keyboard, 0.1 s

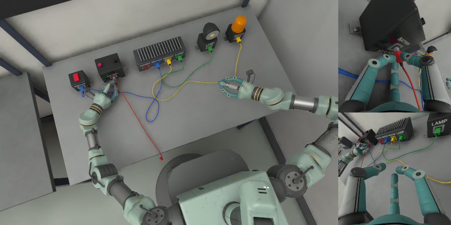R 272 989 400, -78 44 45, 57 80 20, 20, tips 0 -31 147, 10 6 146, -10 5 146. L -271 1098 440, 41 21 89, 19 -97 14, 6, tips 0 22 146, 5 -2 146, -6 -2 146. Base. Camera 1129, 2 97 25, 100 -2 0

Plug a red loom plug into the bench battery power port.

L> a1 w2 z7
